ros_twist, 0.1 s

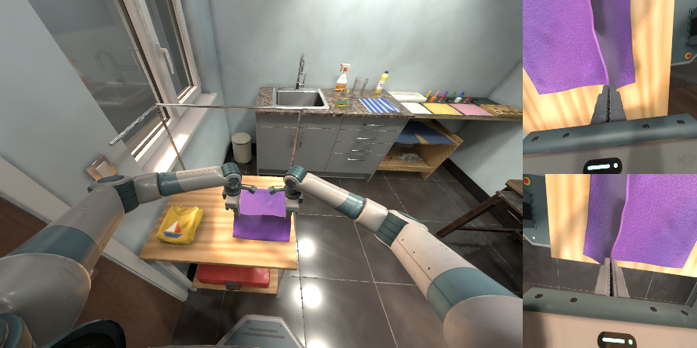R 578 -86 910, -2 0 -100, 100 0 -2, 3. L 578 152 911, -1 0 -100, -100 0 1, 3. Base. Head 4 45. Camera 138 6 1628, 70 5 -71, 7 -100 0

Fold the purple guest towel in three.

right_twist: {linear: {x: 0.064, y: -0.002, z: -0.065}, angular: {x: 0.01, y: 0.28, z: 0.00}}
right_gripper: {position: 0.000}
left_twist: {linear: {x: 0.065, y: -0.003, z: -0.058}, angular: {x: -0.01, y: 0.33, z: 0.00}}
left_gripper: {position: 0.002}
cmd_vel: {linear: {x: 0.000, y: 0.000}, angular: {z: 0.00}}
head: {pan: 0.00, tilt: 0.00}
